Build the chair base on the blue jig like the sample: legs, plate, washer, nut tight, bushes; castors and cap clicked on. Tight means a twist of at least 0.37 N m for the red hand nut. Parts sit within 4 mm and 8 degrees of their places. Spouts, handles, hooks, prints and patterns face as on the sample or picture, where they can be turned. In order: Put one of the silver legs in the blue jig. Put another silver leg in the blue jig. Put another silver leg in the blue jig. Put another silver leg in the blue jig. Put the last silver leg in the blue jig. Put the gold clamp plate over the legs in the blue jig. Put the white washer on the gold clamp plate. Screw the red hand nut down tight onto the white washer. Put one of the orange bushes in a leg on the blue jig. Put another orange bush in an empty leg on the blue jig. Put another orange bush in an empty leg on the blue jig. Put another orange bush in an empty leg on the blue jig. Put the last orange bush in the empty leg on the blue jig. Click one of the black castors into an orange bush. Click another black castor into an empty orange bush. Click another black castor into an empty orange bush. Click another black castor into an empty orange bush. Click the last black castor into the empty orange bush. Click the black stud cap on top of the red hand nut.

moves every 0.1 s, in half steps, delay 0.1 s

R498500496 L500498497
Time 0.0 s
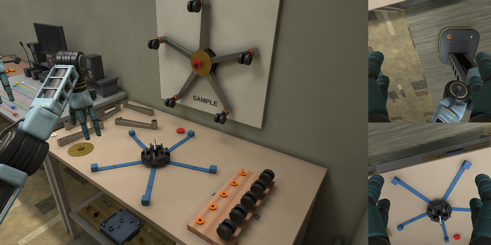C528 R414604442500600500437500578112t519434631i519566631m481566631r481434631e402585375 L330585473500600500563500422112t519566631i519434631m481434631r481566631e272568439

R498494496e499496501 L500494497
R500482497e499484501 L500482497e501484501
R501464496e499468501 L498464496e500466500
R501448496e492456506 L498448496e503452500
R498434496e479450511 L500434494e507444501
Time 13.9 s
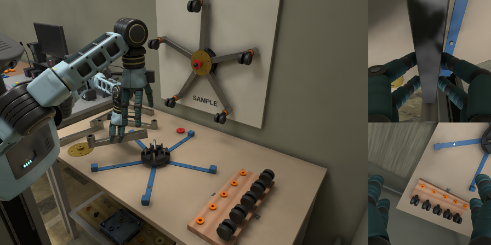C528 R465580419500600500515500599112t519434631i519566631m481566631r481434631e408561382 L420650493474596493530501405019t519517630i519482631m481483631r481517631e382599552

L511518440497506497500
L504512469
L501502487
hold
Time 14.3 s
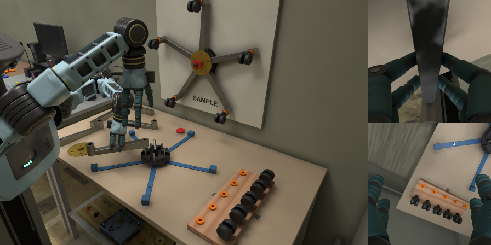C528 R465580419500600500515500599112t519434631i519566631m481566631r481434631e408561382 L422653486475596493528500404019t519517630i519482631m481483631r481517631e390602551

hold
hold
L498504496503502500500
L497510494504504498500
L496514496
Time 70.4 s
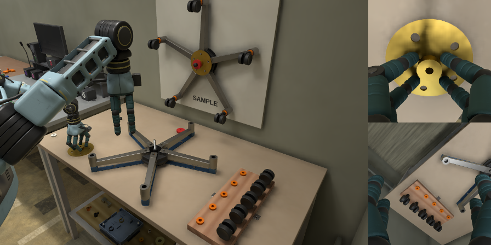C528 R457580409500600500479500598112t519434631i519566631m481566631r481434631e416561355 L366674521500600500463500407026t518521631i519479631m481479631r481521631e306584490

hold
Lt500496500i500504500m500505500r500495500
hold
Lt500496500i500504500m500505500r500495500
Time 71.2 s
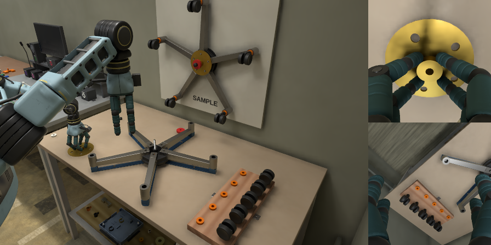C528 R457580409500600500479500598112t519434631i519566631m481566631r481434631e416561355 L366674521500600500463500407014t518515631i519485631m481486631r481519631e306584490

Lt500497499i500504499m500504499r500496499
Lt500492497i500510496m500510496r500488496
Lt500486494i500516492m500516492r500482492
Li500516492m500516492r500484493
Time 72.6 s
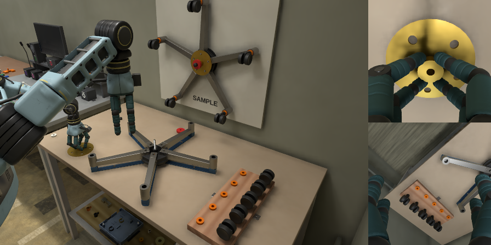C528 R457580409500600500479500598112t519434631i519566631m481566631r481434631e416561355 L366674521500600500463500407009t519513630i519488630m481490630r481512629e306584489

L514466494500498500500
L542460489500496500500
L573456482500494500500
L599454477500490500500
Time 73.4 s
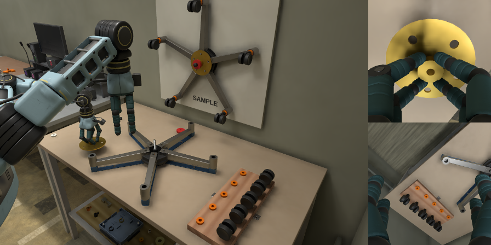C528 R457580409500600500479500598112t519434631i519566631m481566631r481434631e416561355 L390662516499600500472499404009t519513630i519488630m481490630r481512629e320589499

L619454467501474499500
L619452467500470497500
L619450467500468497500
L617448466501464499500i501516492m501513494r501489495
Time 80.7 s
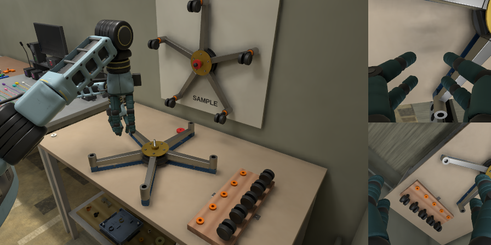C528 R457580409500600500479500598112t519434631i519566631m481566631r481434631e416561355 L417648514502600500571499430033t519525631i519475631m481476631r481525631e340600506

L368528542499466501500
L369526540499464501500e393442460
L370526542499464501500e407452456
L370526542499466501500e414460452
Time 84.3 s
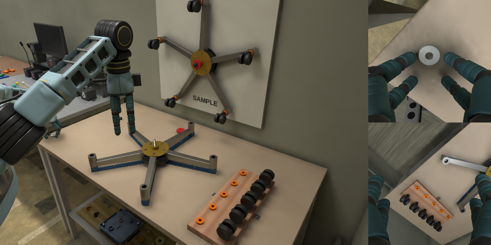C528 R457580409500600500479500598112t519434631i519566631m481566631r481434631e417561355 L318675550500600500599500516033t519525631i519475631m481476631r481525631e297588483

hold
hold
Lt500495500i500505500m500504500r500495500
hold
Lt500495500m500505500
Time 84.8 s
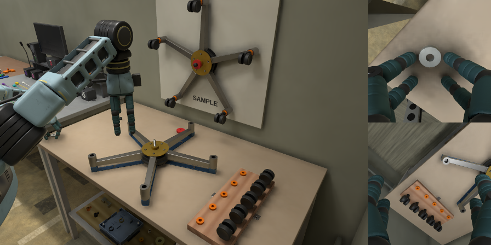C528 R457580409500600500479500598112t519434631i519566631m481566631r481434631e416561355 L317675550500600500599500516031t519523631i519476631m481477631r481523631e298588483

Lt500495500i500505500m500504500r500495500
Lt500495500i500505500m500504500r500495500
Lt500499500i500501500m500504500r500495500
Lm500504500r500495500
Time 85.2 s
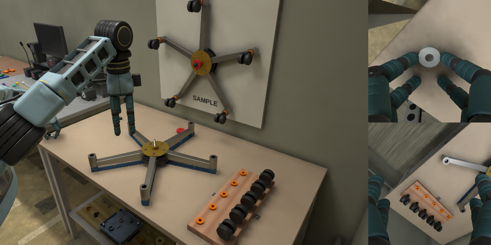C528 R457580409500600500479500598112t519434631i519566631m481566631r481434631e416561355 L318675550500600501599500516025t519520632i519479631m481482631r481517631e298588483

Lm500504500r500495500
L500506497m500504500r500495500
Lm500504500r500495500
Lm500504500r500495500
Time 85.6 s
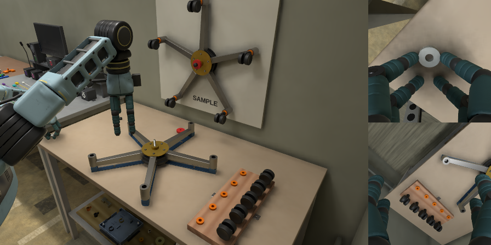C528 R457580409500600500479500598112t519434631i519566631m481566631r481434631e416561355 L317675550500600501599500516026t519520631i519479631m481486631r481512631e298588483

Lm500504500r500496500
Lm500499500r500496500
Lr500496500
Lt500498499i500503499m500502499r500499499
hold
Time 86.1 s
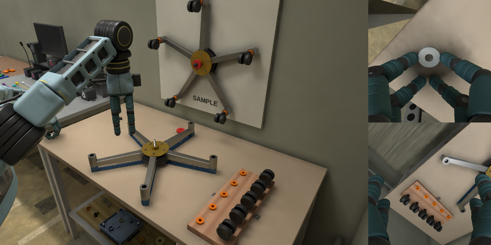C528 R457580409500600500479500598112t519434631i519566631m481566631r481434631e416561355 L318676550500600501599500516026t519520631i519478631m481490630r481506630e298588483

Lr500501500
Lt500498500
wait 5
Lr500499500
hold
hold
L499502499
hold
L499498499
L500496497
L498492496
L500486497
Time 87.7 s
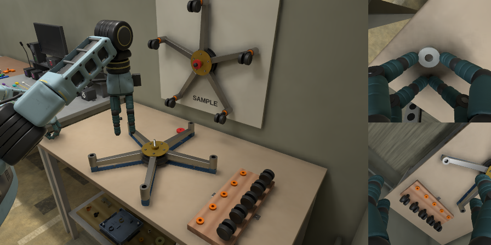C528 R457580409500600500479500598112t519434631i519566631m481566631r481434631e416561355 L318675550500600500599500516025t518520631i519478631m481490630r481506630e298588483

L504478496
L517470494
L543470488500498500500
L576474482500496500500e510488507
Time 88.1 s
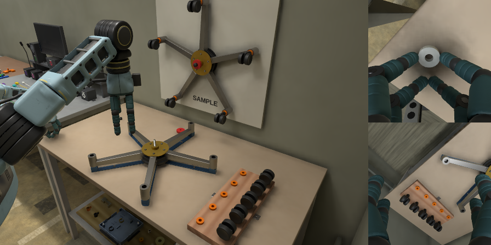C528 R457580409500600500479500598112t519434631i519566631m481566631r481434631e417561355 L319672550500600500599500516025t518520631i519479631m481490630r481506630e298586482

L604482475500494500500e518492516
L620486472499492499500
L629488468499490499500
L632488468499488499500
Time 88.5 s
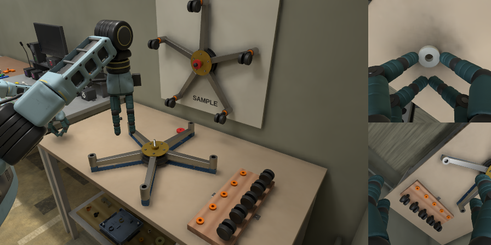C528 R457580409500600500479500598112t519434631i519566631m481566631r481434631e416561355 L337669546500600500598500520025t518520631i519479631m481490630r481506630e301584486

L630486467500486500500
L630486467500482500500e543510539
L629484465501480499500e544520540
L630482464500476497500
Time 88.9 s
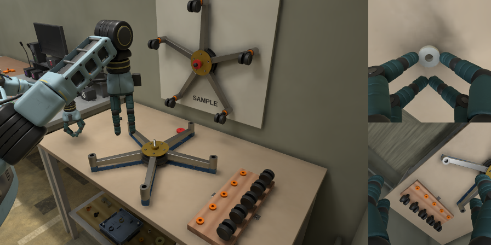C528 R457580409500600500479500598112t519434631i519566631m481566631r481434631e416561355 L359667541499600500596501528025t518520631i519479631m481490630r481506630e309585492

L628480463500474497500
L627478461500472500500
L625476460500470500500
L624472459501468499500
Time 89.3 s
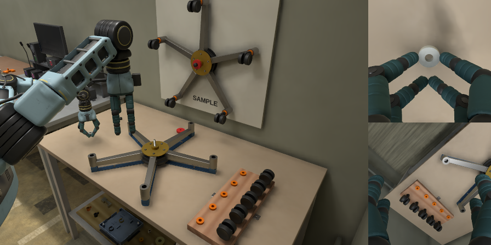C528 R457580409500600500479500598112t519434631i519566631m481566631r481434631e416561355 L382663535499600500590501543025t518520631i519479631m481490630r481506630e319589499

L623470457501464499500
L624468456501462499500
L622466454499460499500
L622464452500458497500
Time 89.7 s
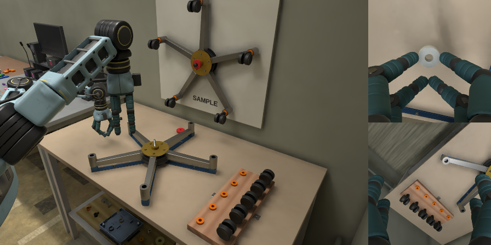C528 R457579409500600500479500598112t519434631i519566631m481566631r481434631e416561355 L403658528499600500580500561025t519520631i519479631m481490630r481506630e333597505

L619460449501456499500
L618460448501456499500
L616458446500456500500
L616460443500456500500e625530487
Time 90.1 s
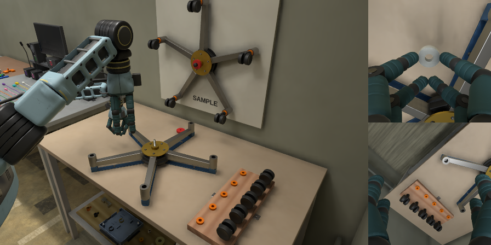C528 R457580409500600500479500598112t519434631i519566631m481566631r481434631e416560355 L424652519500600500562500579025t519520631i519479631m481490630r481506630e352607506

L616460441501454499500e626520477
L615462439503456500500
L615464439501458499500
L614470436501460499500
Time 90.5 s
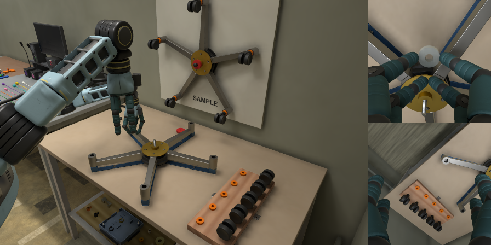C528 R457580409500600500479500598112t519434631i519566631m481566631r481434631e416561355 L444646510499600500539501592025t519520631i519479631m481490630r481506630e373609501

L610482438501462499500
L601492443501468499500
L577506457501478499500
L551516471501486499500
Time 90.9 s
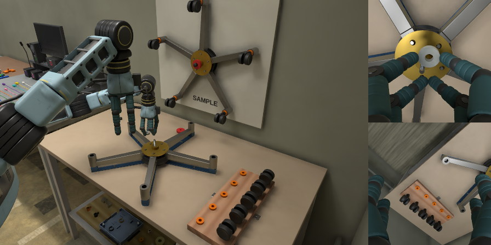C528 R457580409500600500479500598112t519434631i519566631m481566631r481434631e416561355 L463643500499600500518501598025t519520631i519479631m481490630r481506630e391607491

L525518485
hold
hold
L497500497501500499500
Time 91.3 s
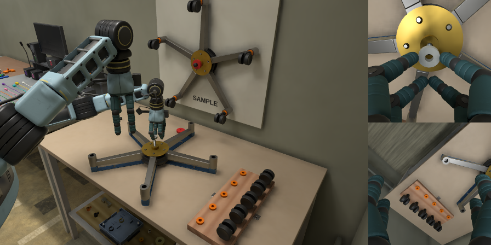C528 R457579409500600500479500598112t519434631i519566631m481566631r481434631e416561355 L468645497499600500514500599025t519520631i519479631m481490630r481506630e394608488

L497498497
hold
hold
hold
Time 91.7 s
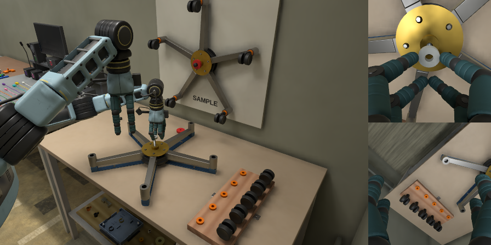C528 R457579409500600500479500598112t519434631i519566631m481566631r481434631e416561355 L468645497500600500514500599025t519520631i519479631m481490630r481506630e394608488

hold
L496498499
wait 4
L498504496
L497508494
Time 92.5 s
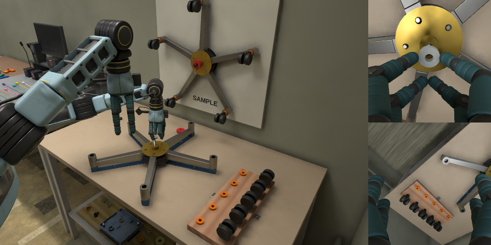C528 R457580409500600500479500598112t519434631i519566631m481566631r481434631e416561355 L468645497500600500514500599025t519520631i519479631m481490630r481506630e393608489

L496512496
L497514497
L499514499
L500516497
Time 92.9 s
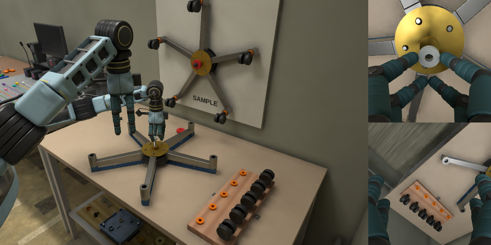C528 R457579409500600500479500598112t519434631i519566631m481566631r481434631e416561355 L467648497499600500514500599025t519520631i519479631m481490630r481506630e393609489

L498520496
L497524497
L497526497
L497526497
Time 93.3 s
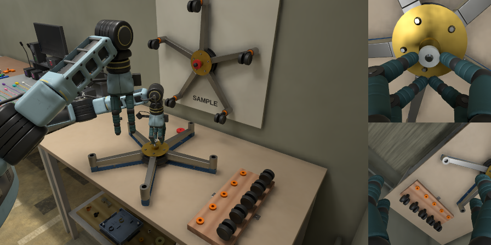C528 R457580409500600500479500598112t519434631i519566631m481566631r481434631e416561355 L468652497499600500514500599025t519520631i519479631m481490630r481506630e393611489

L497520497
L497516497
hold
hold
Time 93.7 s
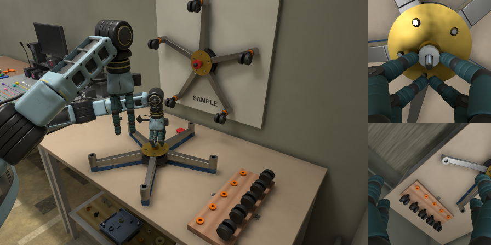C528 R457580409500600500479500598112t519434631i519566631m481566631r481434631e416561355 L467655497499600500514500599025t519520631i519479631m481490630r481506630e392612489

hold
hold
Lt500499500i500501500
L499492499t500499500i500499500
L499480499t500502500i500498500m500498500r500502500
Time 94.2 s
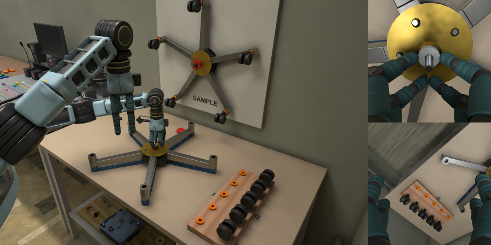C528 R457579409500600500479500598112t519434631i519566631m481566631r481434631e416561355 L467656497499600500514500599026t518520631i519478631m481490630r481506630e392612489

L497462497t500505500i500496500m500495500r500505500
L498436496t500508500i500493500m500487501r500514501
L497412497t500504500i500496500r500516501
L498396496t500505500i500494500m500486501r500518500
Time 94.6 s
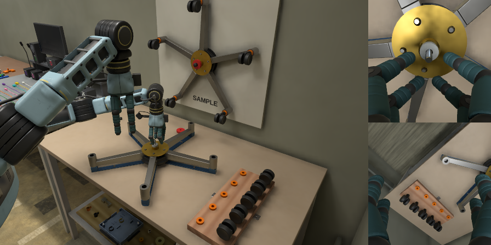C528 R457580409500600500479500598112t519434631i519566631m481566631r481434631e416561355 L468647497500600500514500599038t518527631i519472631m481481631r481517631e393608489

L497394497i500498500m500490500
L497412497m500493500r500508500
L497434497
L498462496
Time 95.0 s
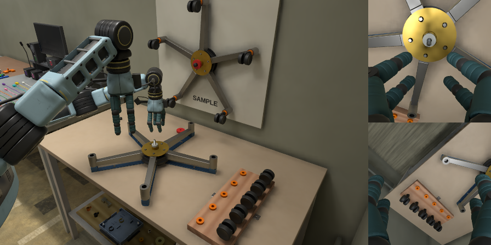C528 R457579409500600500479500598112t519434631i519566631m481566631r481434631e416561355 L468631497500600500514500599043t518529631i519470631m481471631r481529631e396601487

L497482497501500501500
hold
hold
hold
B502503496
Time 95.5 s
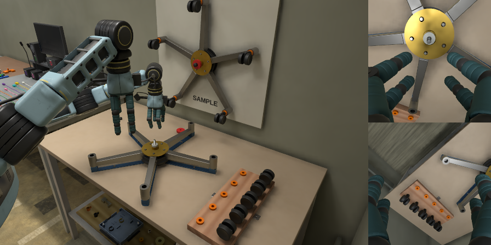C528 R457580409500600500479500598112t519434631i519566631m481566631r481434631e416561355 L467629497499600501514499599043t518529631i519470631m481471631r481529631e396600486

B507513484
B514526467
B521538450
B527546439
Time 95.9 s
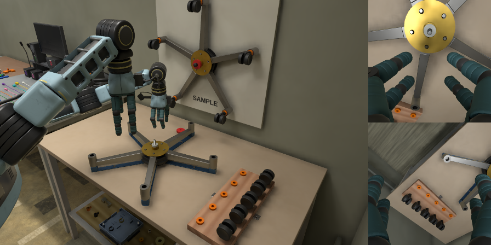C528 R460579408500600500486500599112t519434631i519566631m481566631r481434631e417561359 L477628495499600501520499598043t518529631i519470631m481471631r481529631e409599491

B530550434
B530550433
L497496494 B527546438
B523539448
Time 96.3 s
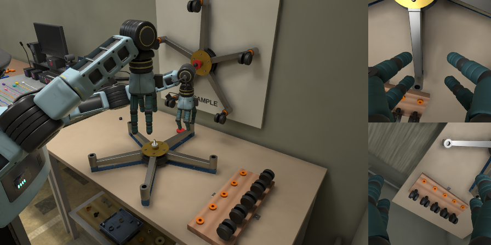C528 R474580410500600500505500600112t519434631i519566631m481566631r481434631e421561367 L507629491499600501538500592043t518529631i519470631m481471631r481529631e438599499

B516528463
B509515480
hold
hold
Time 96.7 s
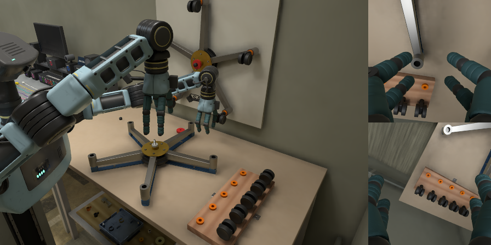C528 R481580408499600500514500599112t519434631i519566631m481566631r481434631e423560369 L521629487499600501547500588043t518529631i519470631m481471631r481529631e450599501

hold
hold
hold
hold
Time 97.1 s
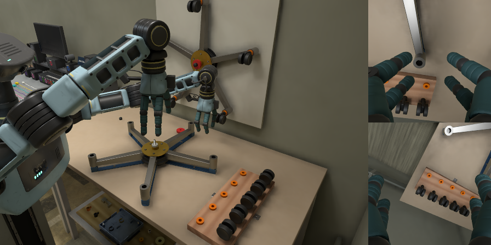C528 R479579407500600500514500599112t519434631i519566631m481566631r481434631e423561370 L520629486499600501547499588043t518529631i519470631m481471631r481529631e449600500

hold
hold
L486500509500496500500
L476504527500494500500e483500533
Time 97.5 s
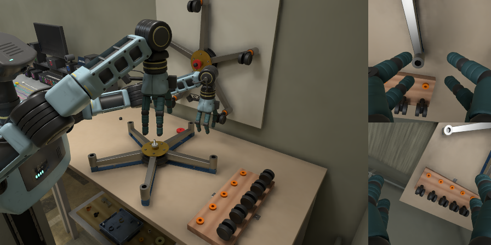C528 R480579407500600500514500599112t519434631i519566631m481566631r481434631e423561370 L520629486499600501547499588043t518529631i519470631m481471631r481529631e449600501

L459514554500488500500e461500567
L443520572500486500500
L429526590500482500500
R494500497 L424526596500482500500
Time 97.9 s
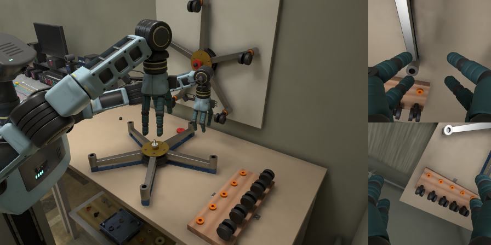C528 R480580408500600500514500599112t519434631i519566631m481566631r481434631e423560370 L513632496500600501541499591043t518530631i519470631m481471631r481529631e441601514

L423526603500482500500
L424524604499482501500
L429524608499484501500
L433524609499484501500
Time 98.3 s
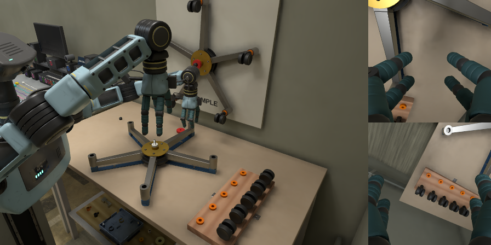C528 R480580408500600500514500599112t519434631i519566631m481566631r481434631e423560370 L501636513500600501531499595043t518530631i519470631m481471631r481529631e427603528

L440528613500482500500
L450534614500480500500
L462544614500478500500
L471554612500478500500
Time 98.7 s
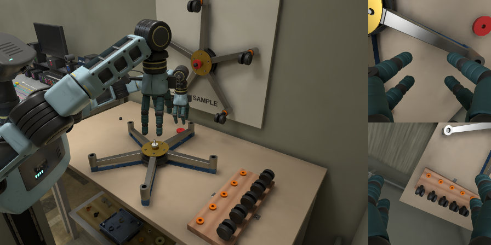C528 R480580408500600500514500599112t519434631i519566631m481566631r481434631e423561370 L492642533500600500520500598043t518530631i519470631m481471631r481529631e416603534

L483564608501476501500
L492572604503474500500
L500578592503474500500
L505580580501476499500
